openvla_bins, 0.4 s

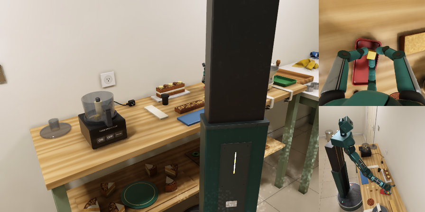R 352 -140 1715, 13 73 67, 99 -3 -17, 25, tips 0 -20 153, 18 10 153, -19 11 153. Base. Camera 619, -5 -91 -41

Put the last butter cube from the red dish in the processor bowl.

128 128 128 128 128 128 13 128 132 126 120 124 124 135 124 124 128 128 128
